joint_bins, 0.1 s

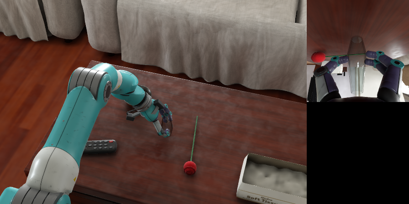R joints -1 70 69 -68 52 14, 578 -116 43, 15 -57 -81, 97 26 0, 32, tips 0 -26 108, 10 22 109, -10 19 109. Torso joints 306. Camera -274 -364 1124, 64 22 -74, 30 -95 -2

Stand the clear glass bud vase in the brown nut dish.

127 119 135 128 126 123 42 128 128 128 128 128 128 128 128 128 128
